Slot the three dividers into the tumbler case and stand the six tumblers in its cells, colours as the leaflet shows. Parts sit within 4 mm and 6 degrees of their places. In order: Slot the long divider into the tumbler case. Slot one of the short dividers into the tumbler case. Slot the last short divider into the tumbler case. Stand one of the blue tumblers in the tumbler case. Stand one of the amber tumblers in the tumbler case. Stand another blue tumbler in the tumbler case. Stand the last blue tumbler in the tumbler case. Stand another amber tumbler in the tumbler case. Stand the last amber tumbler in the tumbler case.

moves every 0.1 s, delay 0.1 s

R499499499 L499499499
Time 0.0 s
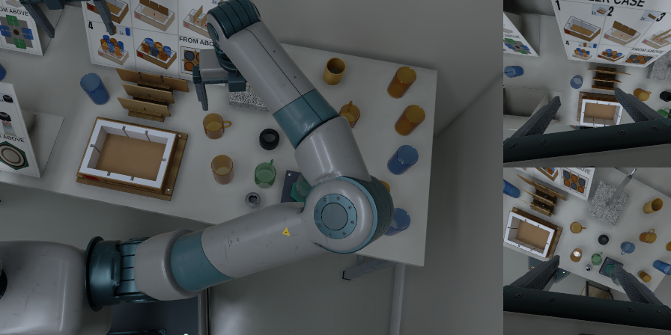C571 R494708356500600500600500506128e534642280 L402713405500600500600500506128e334660355

B499496500
B497487500
B495475500
B492463499
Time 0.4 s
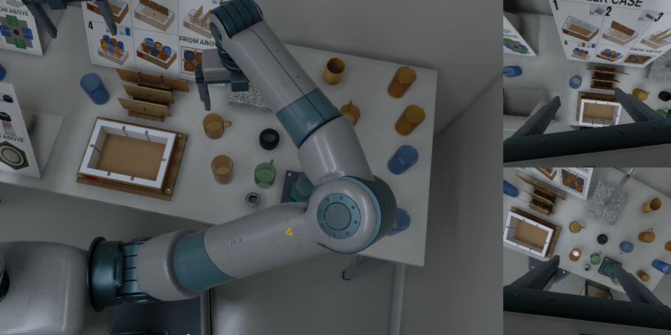C571 R497708355500600500600500506128e536642280 L405713404500600500600500506128e337660354

B489454499
B488447499
R500499498 B488443499
B487443499
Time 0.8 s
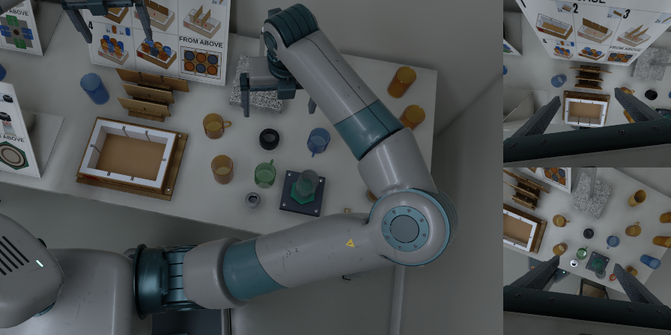C571 R520708351500600500600500506128e556643276 L428713400500600500600500506128e357660351

B488446499
B489451499
B491459499
B493469499
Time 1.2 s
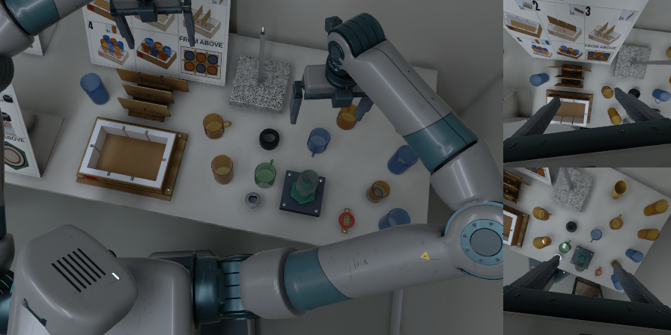C571 R543709348500600500600500506128e580642272 L452713397500600500600500506128e381660348

B496480499
hold
hold
hold
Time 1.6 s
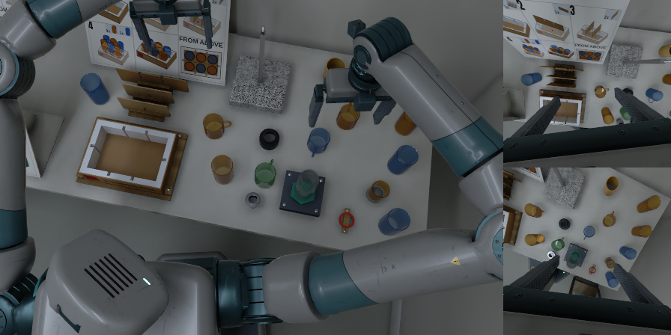C571 R551709346499600500600501506128e589642271 L459713396500600500600500506128e390660346

hold
L503499497
hold
hold
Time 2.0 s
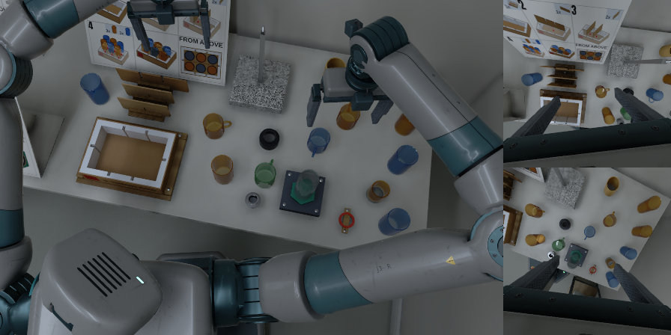C571 R550708346500600500600500506128e589642271 L459713396500600500600500506128e390660347

hold
L497500499500499500460
L495504500500496500460
L492510503500491500460
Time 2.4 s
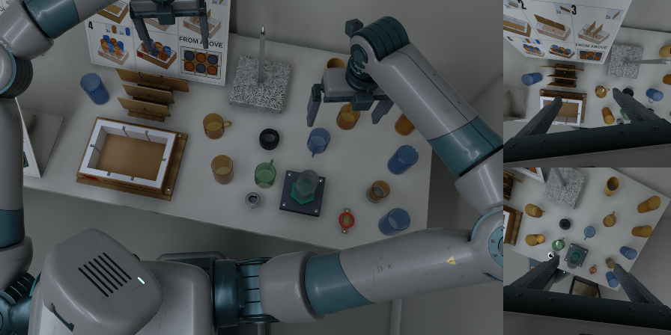C571 R550708346500600500600500506128e589642271 L458713396500600500600500506104e390660347

L486517506500486500460
R499499499 L481522508500481500460
L478525510500479500482
L477526510500477500500
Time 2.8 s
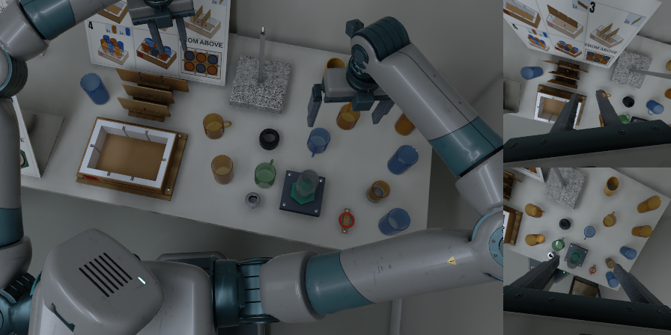C571 R550708346500600500600500506128e589642271 L454720398500600500597501524034e387662348

L476528511501477500500
L475530511501477500500
L473533512500477499500
L472535512500477499500
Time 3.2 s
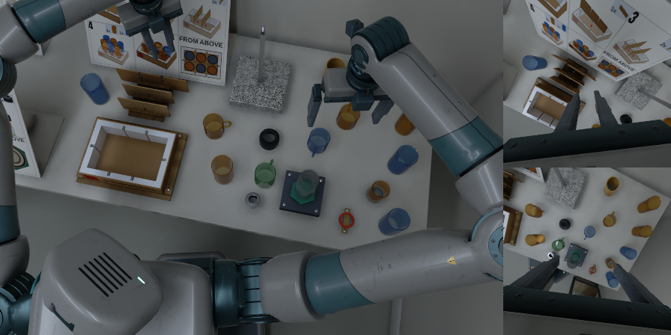C571 R550708346500600500600500506128e589642271 L446730403499600500586500550034e380666349

L473536513500477500500e484516504
L474534512500477500500e487514504
L478533510500477500500
L480530508501477500500
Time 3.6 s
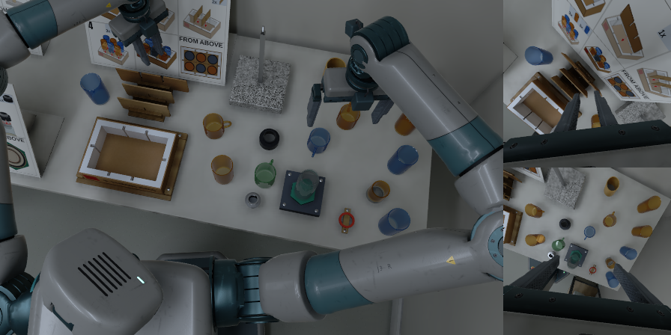C571 R550708346500600500600500506128e589643271 L436743407500600499569500573034e373671351

L483529507501477500500
L486527506500477500500
L488525504500477500500
L491522503500478500500
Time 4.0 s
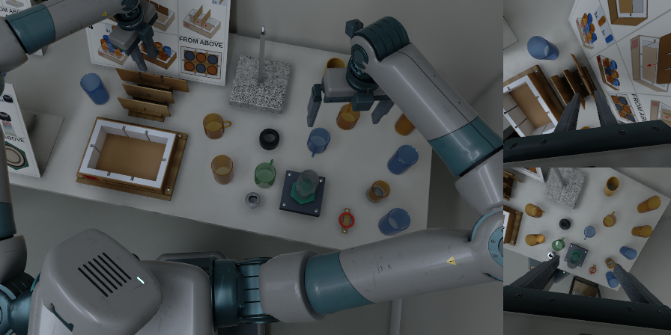C571 R550708346500600500600500506128e589643270 L431754410500600499545500589034e369676352

L494519502501480500500
L496516500501483500500
L498513500501489500500
L498512499500494500500
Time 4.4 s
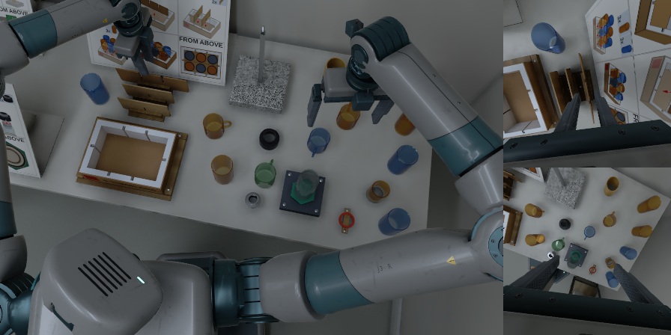C571 R550708346500600500600500506128e589643271 L429761411500600500523500597034e368679353

L499508499
hold
hold
hold
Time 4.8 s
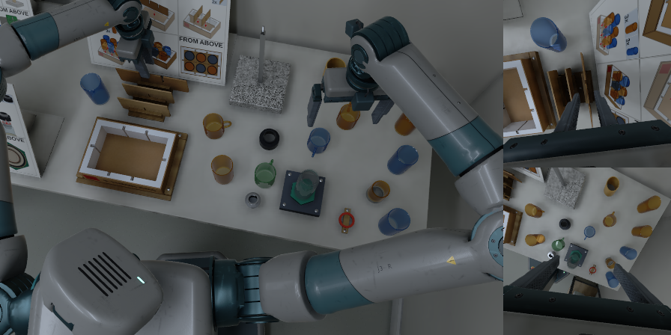C571 R550708346500600500600500506128e589643271 L429763411500600500520500598034e368681353

hold
hold
L499498498
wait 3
L500509499
L500520499
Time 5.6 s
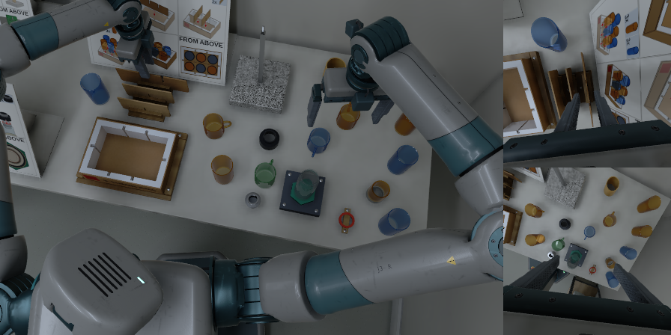C571 R550708346500600500600500506128e589643271 L429763411500600500520500598034e368681353

L500531499
L500533499e503518504
L500532499e504517504
L499527499
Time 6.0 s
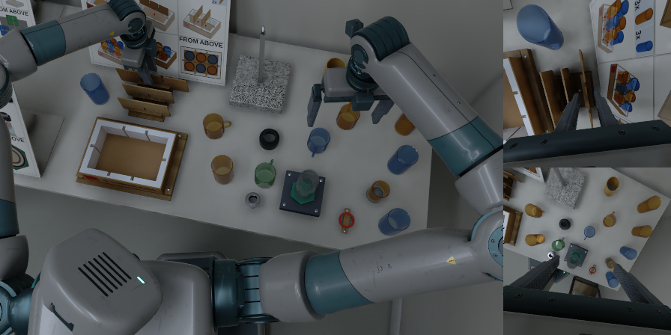C571 R550709346500600500600500506128e589643271 L429774411500600500520500598034e368685354

L499517499
hold
hold
L499499499500500499466
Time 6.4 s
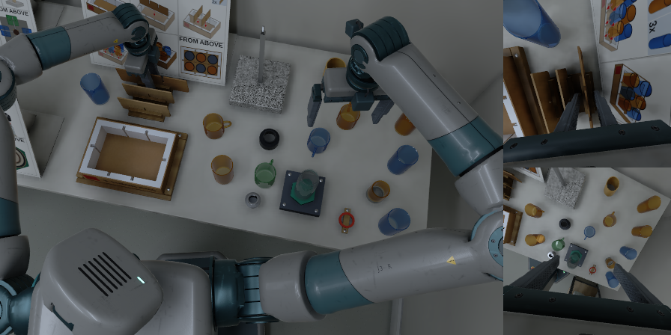C571 R550708346500600500600500506128e589643270 L429780411500600500520500598034e369689355

hold
hold
hold
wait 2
L499488499
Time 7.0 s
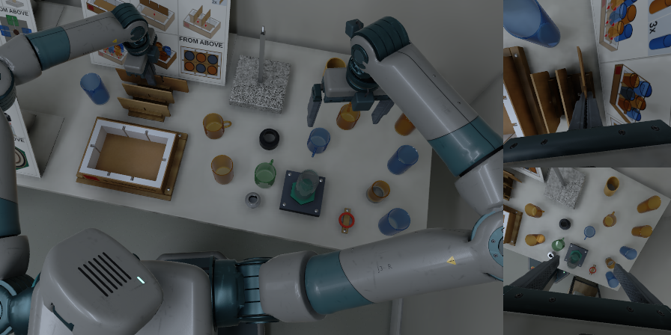C571 R550708346500600500600500506128e589643271 L429780411501600500520500598002e368689355

L499475498
L498459495
L497451488
L494452475
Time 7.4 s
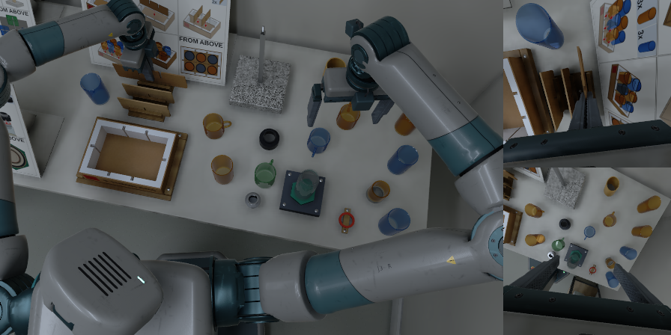C571 R550708346500600500600500506128e589643270 L429771410501600500520500598002e367685354

L491459460e477466485
L489473448
L487484440
L486494436499500500500
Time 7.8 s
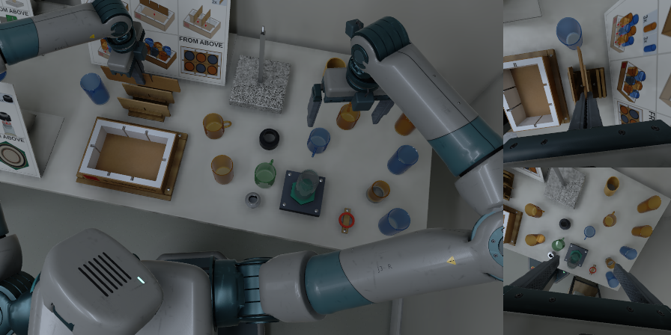C571 R550708346500600500600500506128e589643271 L426758397501600501520499598002e359673349

L486498435e470483482
L487499435
L487500436
L486502436
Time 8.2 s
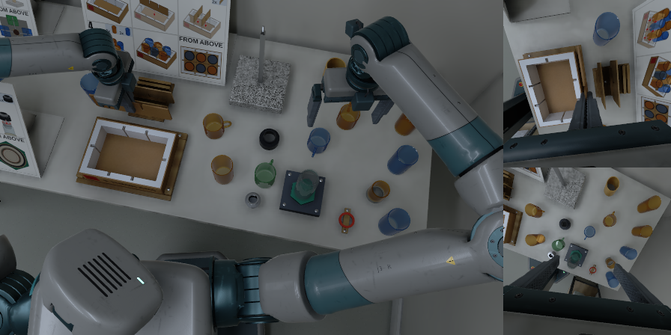C571 R550708346500600500600500506128e589643271 L422757374501600501520499598002e348666342

L487506439e481492487
L489513451
L493520466
L496521481
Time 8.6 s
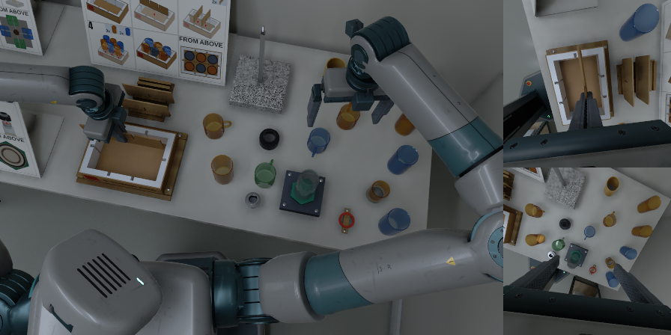C571 R550708346500600500600500506128e589643271 L418759355500600501520499598002e340662337

L498518492
L499511497
hold
hold
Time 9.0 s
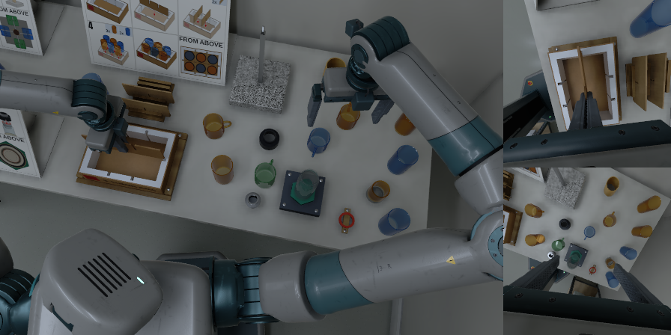C571 R550709347500600500600500506128e589643271 L418765352500600500520500598002e340666338

hold
hold
L499503500
L498506500
L498507500
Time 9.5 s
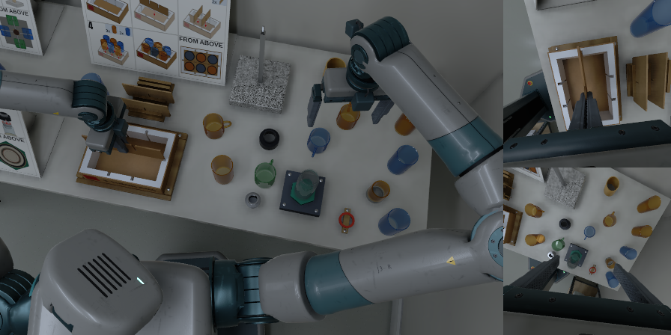C571 R550708346500600500600500506128e589643271 L418766352500600500520500598002e340666338

L499507499
L499506499
L500505499
L499503499
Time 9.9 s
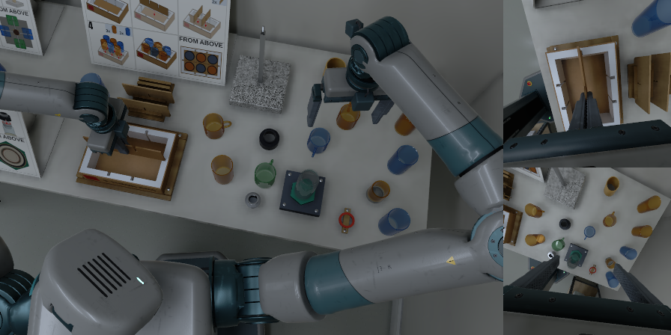C571 R550708346500600500600500506128e589643271 L417769352500600500520500598002e340668339

hold
L499500499
hold
hold
L499507499
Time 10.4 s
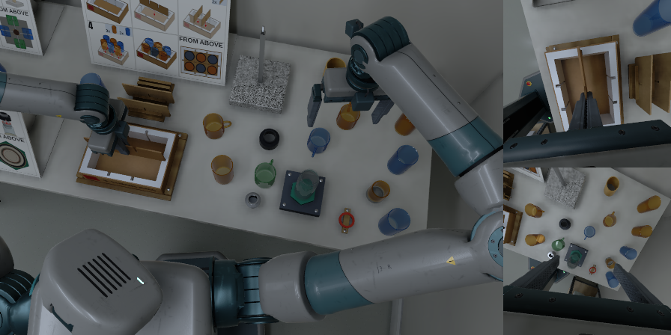C571 R550708346500600500600500506128e589643271 L417770352500600500520500598002e340668339

L499515499e505507505
L499522499
L499524499
L500521499
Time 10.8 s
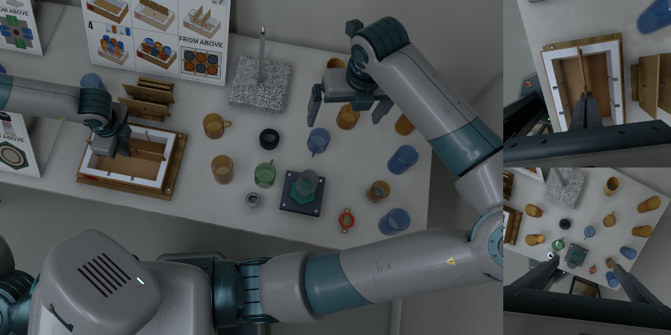C571 R550708346500600500600500506128e589643271 L417775352500600500520500598002e341670341

L499516499
L499508499
hold
hold
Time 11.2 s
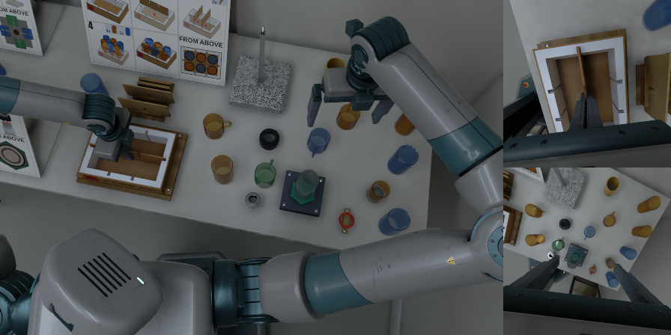C571 R550708346500600500600500506128e589643271 L417780352500600500520500598002e342674343

hold
hold
L500500499500500500531
hold
hold
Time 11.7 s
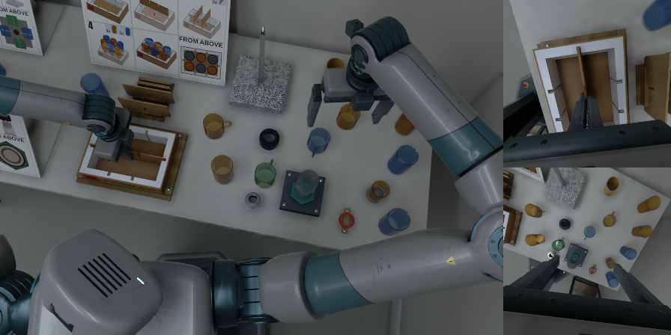C571 R550708346500600500600500506128e589643271 L417780352500600500520500598017e342674343

hold
L499493499
L499482499
L499468500
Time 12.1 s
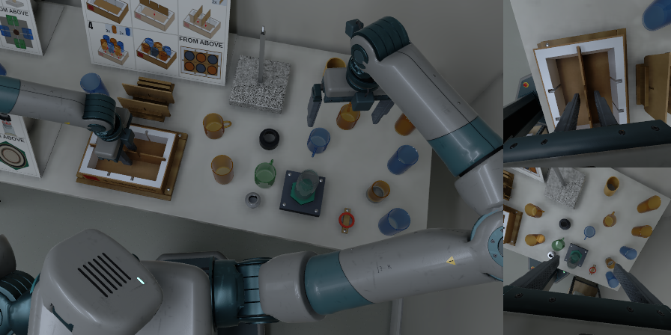C571 R550708346500600500600500506128e589643271 L418779352500600500520500598033e342674343

L499455500e496472486
L500450509
L501451524
L502463541
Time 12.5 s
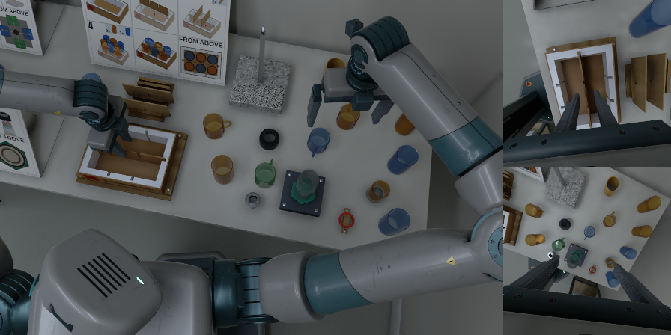C571 R550708346500600500600500506128e589643271 L418764354500600500520500598033e340666338

L502477554
L503490561e518509513
L503496564
L503503558
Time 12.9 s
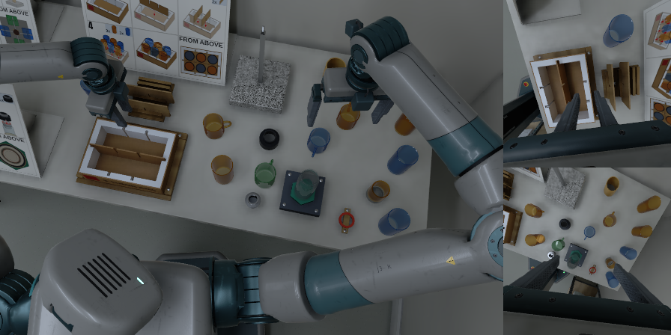C571 R550709347500600500600500506128e589643271 L419757373501600499520501598033e343665339

L502511547
L501517531
L500519516
L500515505
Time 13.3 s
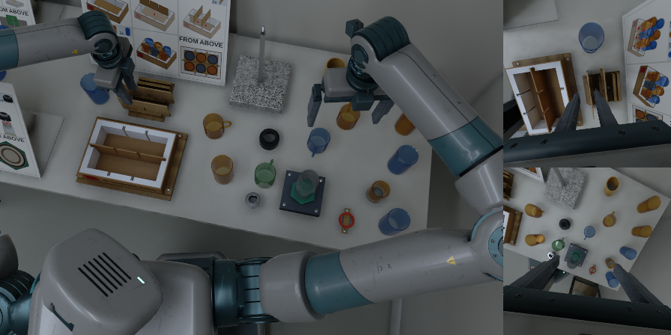C571 R550708346500600500600500506128e589643271 L420761389500600499520501598033e349671345

hold
hold
hold
hold
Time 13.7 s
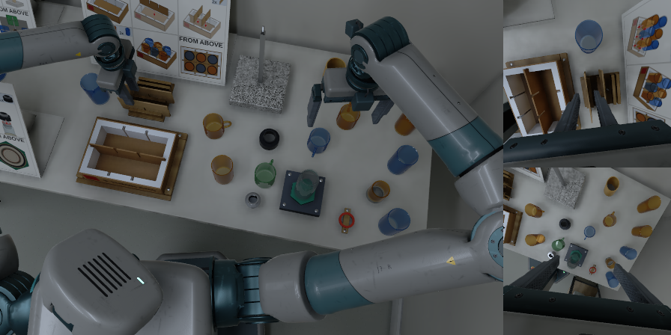C571 R550708346500600500600500506128e589643270 L420763390500600500520500598033e350674346

L499510500
L499520500
L499530500e505515507
L499533500
L499532499
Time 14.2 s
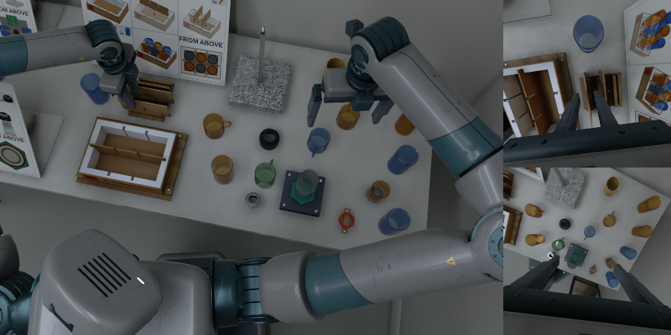C571 R550708346500600500600500506128e589643271 L420769390500600500520500598033e351677347

L500527499
L499517499
hold
L499501499
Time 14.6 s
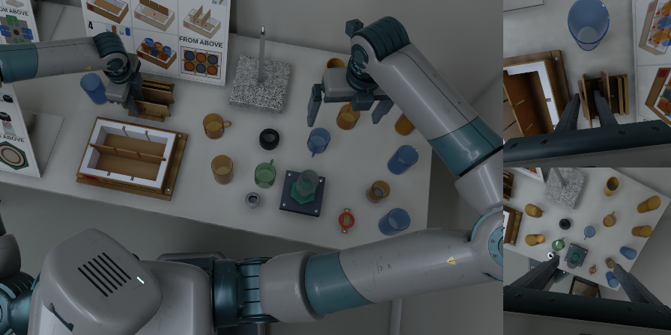C571 R550708346500600500600500506128e589643271 L420780390500600500520500598033e352682349

L499499498501500500466
hold
L499499499
hold
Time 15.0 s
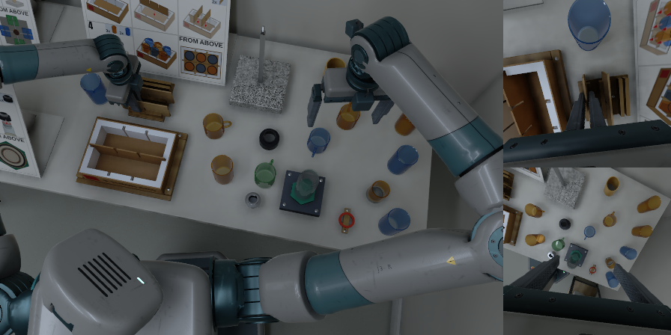C571 R550708346500600500600500506128e589643271 L420780390500600500520500598003e351682349

hold
hold
L500488499
L500477499500501500500
L500468499500506500500
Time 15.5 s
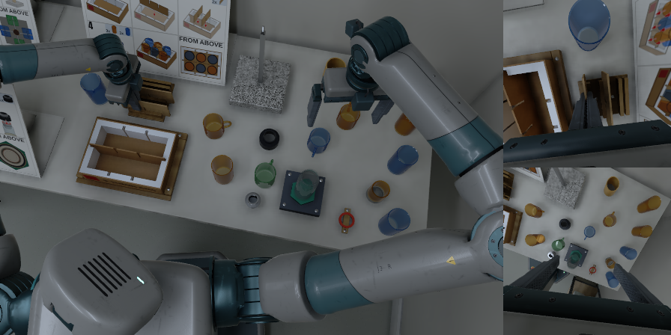C571 R550708346500600500600500506128e589643271 L420778390500600500520500598003e351681349

L499468498500512500500
L500472496500518500500
L499475495500520500500
L500478493500522500500
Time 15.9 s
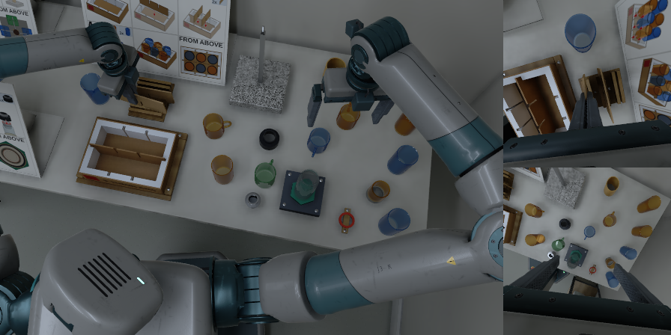C571 R550708346500600500600500506128e589643271 L420768390500600500535499594003e350677347

L500480491500522500500e500491497
L501482488500522500500e499492497
L502483486500522501500
L502485484499522500500
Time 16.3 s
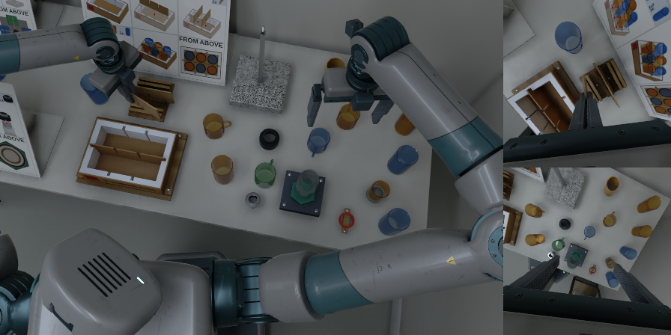C571 R550708346500600500600500506128e589643271 L421761387500600501558499581003e349673345

L502488483499523500500
L502490481499522500500
L503492479500522500500
L503494477500522500500
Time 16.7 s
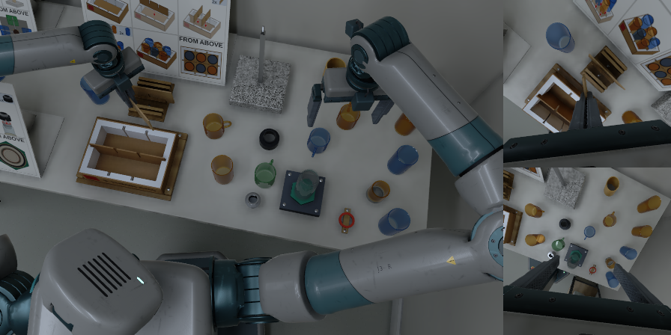C571 R550708346500600500600500506128e589643271 L422757381500600500578500562003e347672344

L504496475500522500500e497497497
L504497473500522500500
L504498472500522500500
L504499471499522500500
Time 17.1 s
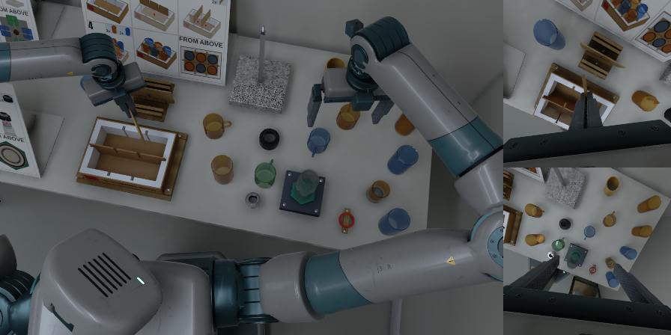C571 R550708346500600500600500506128e589643271 L423756372500600501592500539003e345671343

L504500471499523500500
L504501471499522500500
L504502472500522500500
L504505475500522500500e501503502
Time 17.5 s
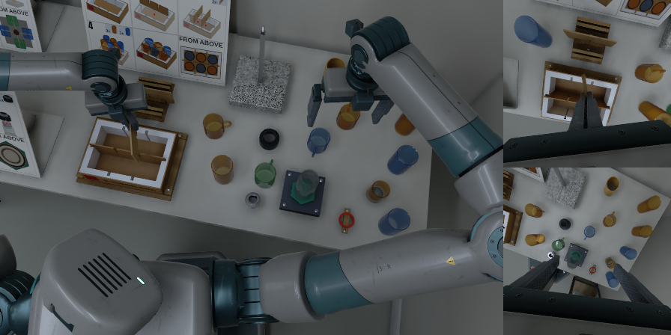C571 R550708346500600500600500506128e589643271 L425756362500600500599500512003e344671343

L503508480500522500500e501504503
L502509487499519500500
L500510493499515500500
L500511496500509500500
